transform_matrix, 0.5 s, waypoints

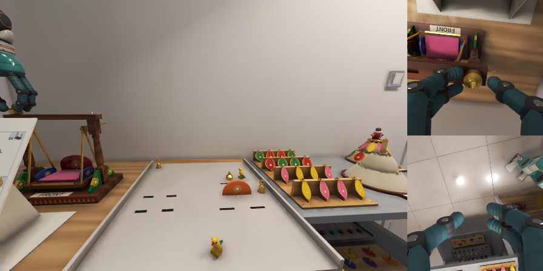R 362 -407 328, 1 1 -100, -65 76 0, 29, tips 0 -24 145, 12 23 146, -12 23 147. L 52 775 291, 0 0 -100, -79 62 0, 31, tips 0 25 145, 12 -24 147, -12 -24 147. Base. Head 46 11. Camera 173 67 286, 68 70 -20, 72 -70 0
right matrix: -0.762 -0.648 0.012 0.362 -0.648 0.762 0.012 -0.407 -0.017 0.001 -1.000 0.328; gripper: 0.029; thumb: 0.000 -0.024 0.145; index: 0.012 0.023 0.146; middle: -0.012 0.023 0.147
left matrix: -0.618 -0.786 -0.001 0.052 -0.786 0.618 -0.005 0.775 0.004 -0.002 -1.000 0.291; gripper: 0.031; thumb: 0.000 0.025 0.145; index: 0.012 -0.024 0.147; middle: -0.012 -0.024 0.147
base: 0.000 0.000 0.000
head: 0.798 0.200

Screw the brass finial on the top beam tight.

right matrix: -0.762 -0.648 0.012 0.363 -0.648 0.762 0.012 -0.407 -0.017 0.001 -1.000 0.328; thumb: 0.000 -0.024 0.146
left matrix: 0.071 -0.998 0.002 0.051 -0.998 -0.071 -0.002 0.774 0.002 -0.002 -1.000 0.287; gripper: 0.017; thumb: 0.000 0.017 0.145; index: 0.012 -0.016 0.147; middle: -0.012 -0.019 0.147
head: 0.796 0.200
